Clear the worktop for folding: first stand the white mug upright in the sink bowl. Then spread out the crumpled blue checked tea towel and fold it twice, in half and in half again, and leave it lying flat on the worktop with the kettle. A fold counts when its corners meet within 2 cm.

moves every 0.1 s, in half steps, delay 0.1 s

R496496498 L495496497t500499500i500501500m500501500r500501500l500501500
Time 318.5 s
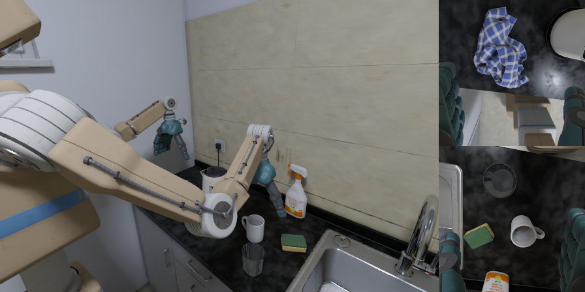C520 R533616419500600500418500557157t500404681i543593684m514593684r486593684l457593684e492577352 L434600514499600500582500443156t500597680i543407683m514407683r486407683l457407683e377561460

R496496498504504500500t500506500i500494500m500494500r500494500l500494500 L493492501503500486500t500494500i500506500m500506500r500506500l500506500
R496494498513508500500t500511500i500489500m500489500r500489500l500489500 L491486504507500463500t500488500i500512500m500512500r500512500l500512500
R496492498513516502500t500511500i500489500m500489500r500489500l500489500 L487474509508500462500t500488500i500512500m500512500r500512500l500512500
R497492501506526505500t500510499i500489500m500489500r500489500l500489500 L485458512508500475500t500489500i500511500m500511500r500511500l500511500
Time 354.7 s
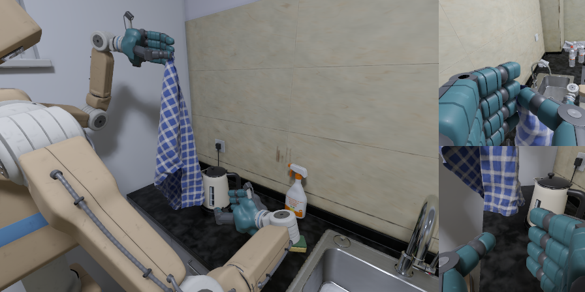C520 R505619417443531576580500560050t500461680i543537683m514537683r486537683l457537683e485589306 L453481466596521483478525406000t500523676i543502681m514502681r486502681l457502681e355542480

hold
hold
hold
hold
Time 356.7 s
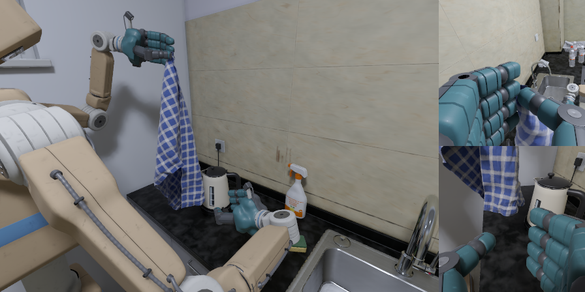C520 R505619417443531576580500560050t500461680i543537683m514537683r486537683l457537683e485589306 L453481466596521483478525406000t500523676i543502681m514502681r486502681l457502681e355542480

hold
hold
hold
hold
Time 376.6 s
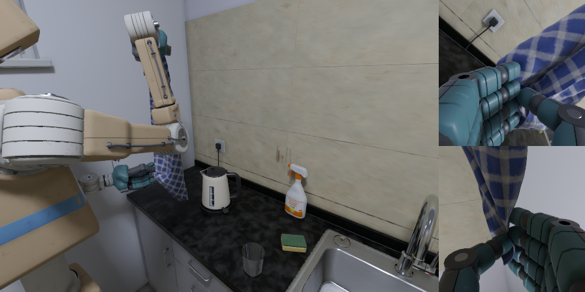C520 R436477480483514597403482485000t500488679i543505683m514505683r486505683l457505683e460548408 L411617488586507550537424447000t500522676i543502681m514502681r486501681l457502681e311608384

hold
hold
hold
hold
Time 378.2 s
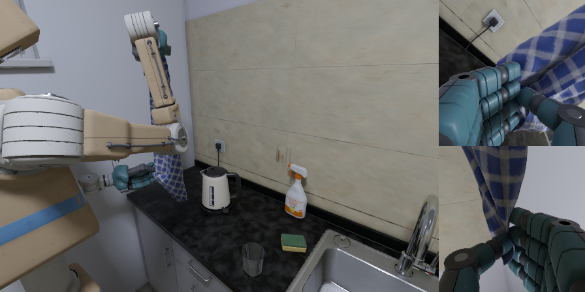C520 R436477480483514597403482485000t500488679i543505683m514505683r486505683l457505683e460548408 L411617488586507550537424447000t500522676i543502681m514502681r486501681l457502681e311608384

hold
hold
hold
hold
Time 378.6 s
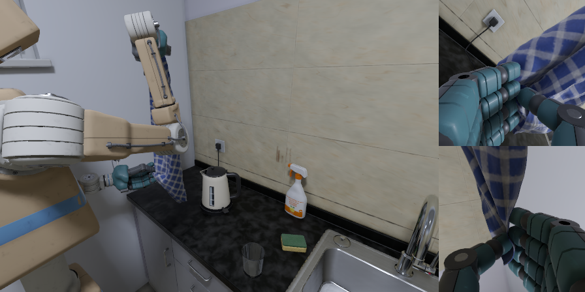C520 R436477480483514597403482485000t500488679i543505683m514505683r486505683l457505683e460548408 L411617488586507550537424447000t500522676i543502681m514502681r486501681l457502681e311608384

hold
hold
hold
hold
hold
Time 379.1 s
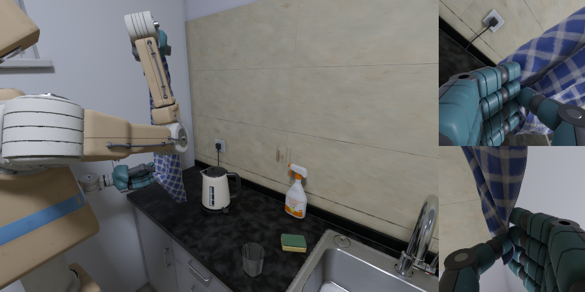C520 R436477480483514597403482485000t500488679i543505683m514505683r486505683l457505683e460548408 L411617488586507550537424447000t500522676i543502681m514502681r486501681l457502681e311608384

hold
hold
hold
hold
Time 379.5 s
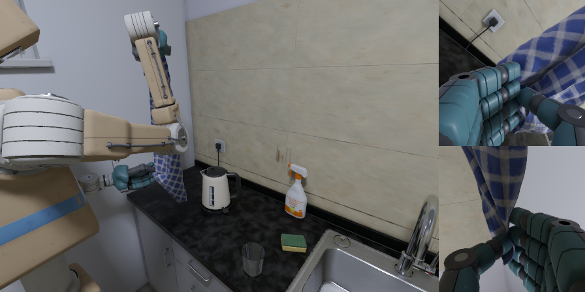C520 R436477480483514597403482485000t500488679i543505683m514505683r486505683l457505683e460548408 L411617488586507550537424447000t500522676i543502681m514502681r486501681l457502681e311608384

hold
L502500496
Lt500490497i500499499m500499499r500499499l500499499
L501502494t500503501i500481502m500481502r500481502l500481502
L501504494t500515504i500466502m500466502r500466502l500466502
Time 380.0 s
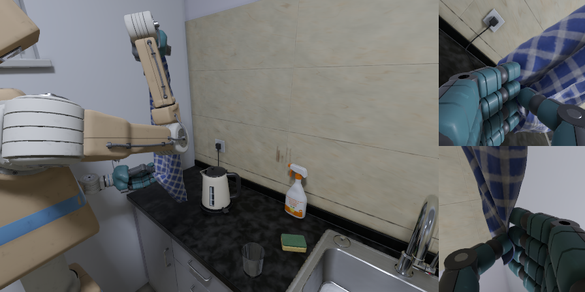C520 R436477480483514597403482485000t500488679i543505683m514505683r486505683l457505683e460548408 L411617487586507550537424447000t500521676i543500682m514500682r486500682l457500682e311608383

L501504494t500520505i500471502m500471502r500470502l500471502
L501504494t500517503r500482500
L501504494t500510502i500489500m500489500r500489500l500489500
L499506493
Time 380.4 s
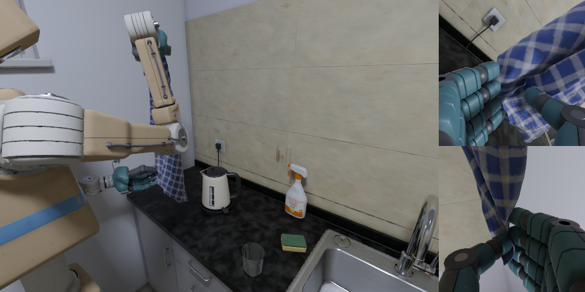C520 R436477480483514597403482485000t500488679i543505683m514505683r486505683l457505683e460548408 L411619487586507550537424447041t500536680i543469684m514469684r486469684l457469684e312608383

L498506490504500502500t500502500
L495506488507500504500
L487508486517502506500
L480510483526506511500
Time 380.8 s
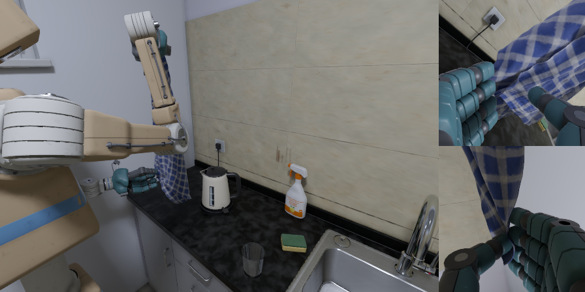C520 R436477480483514597403482485000t500488679i543505683m514505683r486505683l457505683e460548408 L410621485586506550538427444049t500539680i543464684m514464684r486464684l457464684e311608381

L475512478535506516500
L470512476540506518500
L467514472542508519500
L465512471542508519500
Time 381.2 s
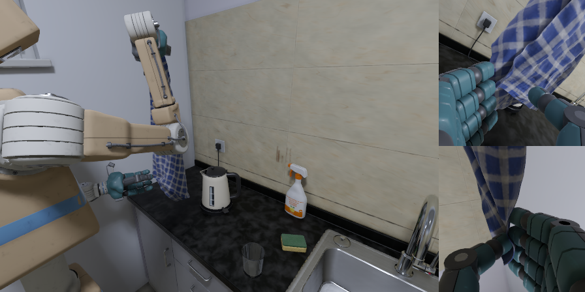C520 R436477480482514597403482485000t500488679i543505683m514505683r486505683l457505683e460548408 L404624481588504547542450425050t500539680i543464684m514464684r486464684l457464684e305606378

L461508471543506517500
L459504470543504517500
L461504471539504516500
L466502474534504513500
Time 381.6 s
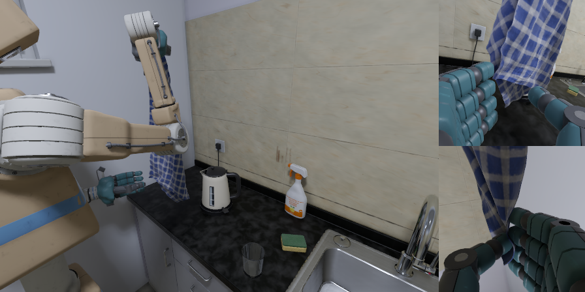C520 R436477480482514597403482485000t500488679i543505683m514505683r486505683l457505683e460548408 L395626475590501544544482412050t500539680i543464684m514464684r486464684l457464684e297603375

L475500483525504508500
L488498489515502506500
L496498494507500504500
hold
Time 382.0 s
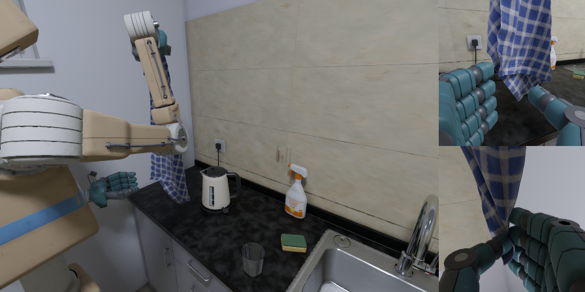C520 R436477480483514597403482485000t500488679i543505683m514505683r486505683l457505683e460548408 L391627472591500542542499409050t500539680i543464684m514464684r486464684l457464684e293601374

hold
hold
L499496497
hold
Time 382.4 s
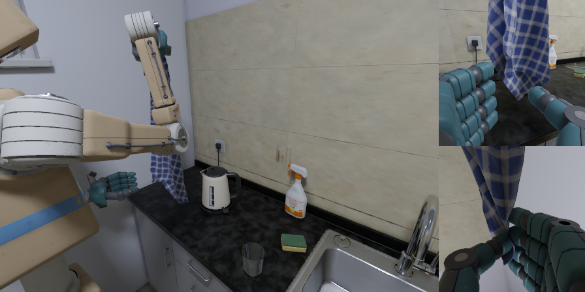C520 R436477480483514597403482485000t500488679i543505683m514505683r486505683l457505683e460548408 L391627472591500542542500409050t500539680i543464684m514464684r486464684l457464684e293601374

hold
hold
hold
hold
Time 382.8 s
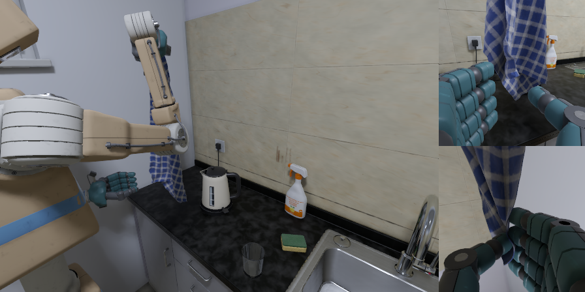C520 R436477480483514597403482485000t500488679i543505683m514505683r486505683l457505683e460548408 L391627472591500542542500409050t500539680i543464684m514464684r486464684l457464684e293601374

hold
hold
hold
hold
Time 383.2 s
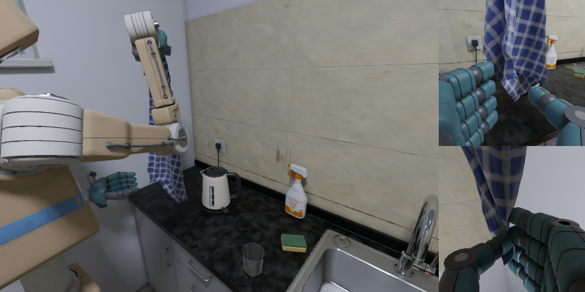C520 R436477480483514597403482485000t500488679i543505683m514505683r486505683l457505683e460548408 L391627472591500542542500409050t500539680i543464684m514464684r486464684l457464684e293601374

hold
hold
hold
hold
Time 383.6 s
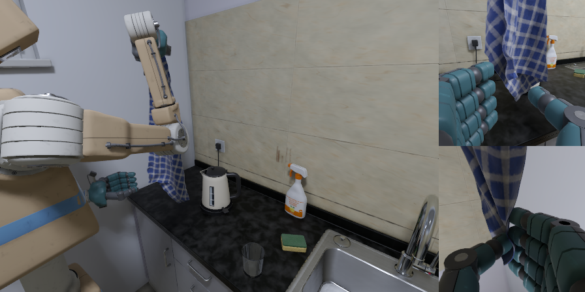C520 R436477480483514597403482485000t500488679i543505683m514505683r486505683l457505683e460548408 L391627472591500542542500409050t500539680i543464684m514464684r486464684l457464684e293601374

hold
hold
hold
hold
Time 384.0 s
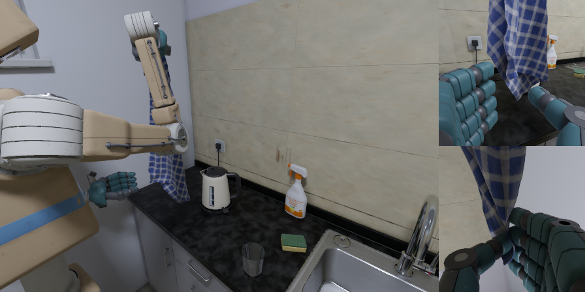C520 R436477480483514597403482485000t500488679i543505683m514505683r486505683l457505683e460548408 L391627472591500542542500409050t500539680i543464684m514464684r486464684l457464684e293601374

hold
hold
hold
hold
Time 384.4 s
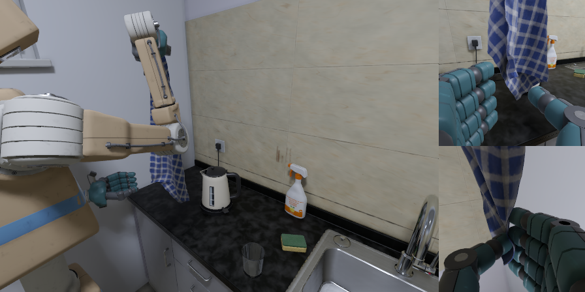C520 R436477480483514597403482485000t500488679i543505683m514505683r486505683l457505683e460548408 L391627472591500542542500409050t500539680i543464684m514464684r486464684l457464684e293601374

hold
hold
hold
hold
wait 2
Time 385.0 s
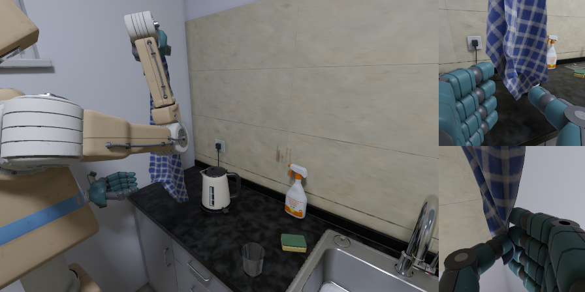C520 R436477480483514597403482485000t500488679i543505683m514505683r486505683l457505683e460548408 L391627472591500542542500409050t500539680i543464684m514464684r486464684l457464684e293601374

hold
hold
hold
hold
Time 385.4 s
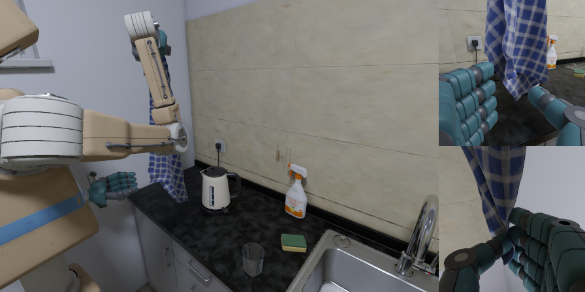C520 R436477480483514597403482485000t500488679i543505683m514505683r486505683l457505683e460548408 L391627472591500542542500409050t500539680i543464684m514464684r486464684l457464684e293601374

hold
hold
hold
L502496496
L509494500499498502500
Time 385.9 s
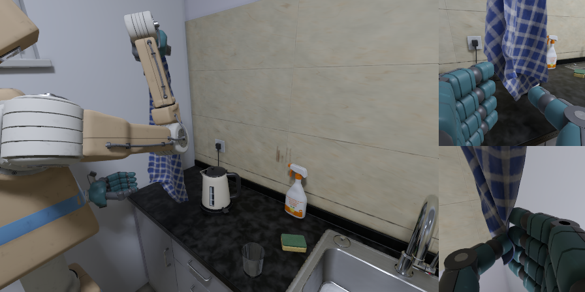C520 R436477480483514597403482485000t500488679i543505683m514505683r486505683l457505683e460548408 L391627472591500542542500409050t500539680i543464684m514464684r486464684l457464684e293601374

L518490505496492507500
L531484509495486511500
L539480511493482514500
L544478516493482514500
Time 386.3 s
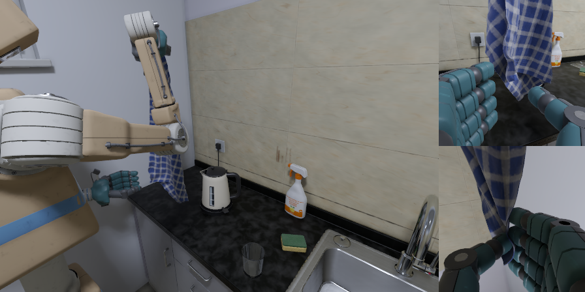C520 R436477480483514597403482485000t500488679i543505683m514505683r486505683l457505683e460548408 L396625474587507549549499413050t500539680i543464684m514464684r486464684l457464684e302603369

L544480520494484512500
L540486523495488509500
L534492522497494505500
L533496519498498504500
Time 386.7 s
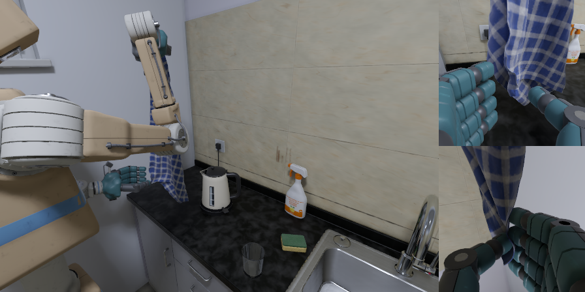C520 R436477480483514597403482485000t500488679i543505683m514505683r486505683l457505683e459548408 L405622479580516557558500419050t500539680i543464684m514464684r486464684l457464684e314606368

L533500519
L529500517
L523500512
L514498507
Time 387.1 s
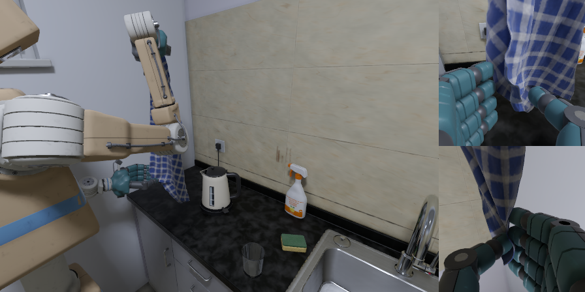C520 R436477480483514597403482485000t500488679i543505683m514505683r486505683l457505683e459548408 L412623484580517558558500419050t500539680i543464684m514464684r486464684l457464684e320608373

hold
hold
Li500501500m500501500r500501500l500501500
Lt500494500i500507500m500507500r500507500l500507500
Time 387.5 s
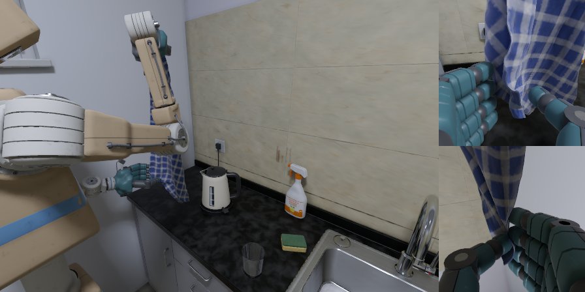C520 R436477480483514597403482485000t500488679i543505683m514505683r486505683l457505683e459548408 L413623485580517558558500419050t500539680i543464684m514464684r486464684l457464684e320608374

Lt500488500i500512500m500512500r500512500l500512500
Li500513500m500513500r500513500l500513500
Lt500488500i500511500m500511500r500511500l500511500
Lt500495500i500506500m500506500r500506500l500506500
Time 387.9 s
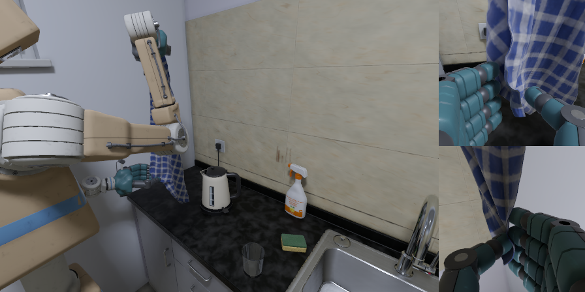C520 R436477480483514597403482485000t500488679i543505683m514505683r486505683l457505683e460548408 L413623485580517558558500419029t500530680i543475684m514475684r486475684l457475684e320608374

Lt500495500i500504500m500504500r500504500l500504500
Lt500499500i500501500m500501500r500501500l500501500
Lt500493498i500503499m500503499r500503499l500503499
Lt500498500i500501500m500501500r500501500l500501500
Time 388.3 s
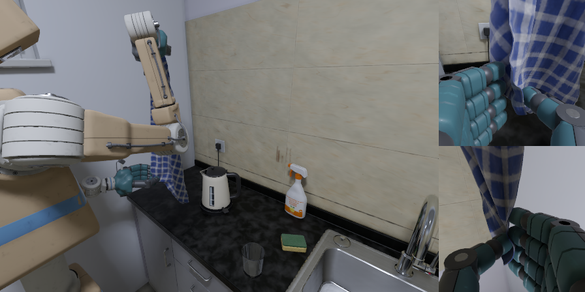C520 R436477480483514597403482485000t500488679i543505683m514505683r486505683l457505683e459548408 L413623485580517558558500419020t500526680i543480684m514480684r486480684l457480684e320608374

Lt500496499i500503499m500503499r500503499l500503499
Lt500490497i500505499m500505499r500505499l500505499
Lt500486495i500507498m500507498r500507498l500507498
L498498495t500489496
